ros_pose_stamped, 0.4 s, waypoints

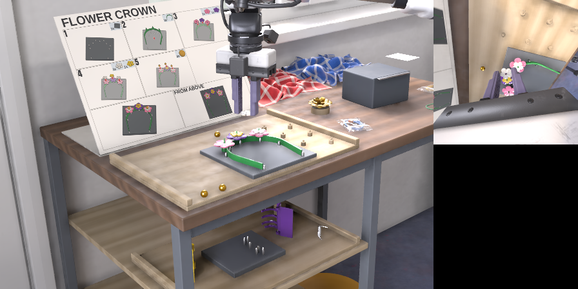R 753 -59 80, 1 1 -100, -97 -25 -1, 24. Camera 6 875 469, 62 -70 -36, -76 -65 -4
pose: {position: {x: 0.7534, y: -0.0594, z: 0.0798}, orientation: {x: -0.791, y: 0.611, z: 0.000, w: 0.007}}
gripper: {position: 0.0245}

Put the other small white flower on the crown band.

pose: {position: {x: 0.7432, y: 0.0192, z: 0.0703}, orientation: {x: -0.835, y: 0.550, z: 0.001, w: 0.007}}
gripper: {position: 0.0196}
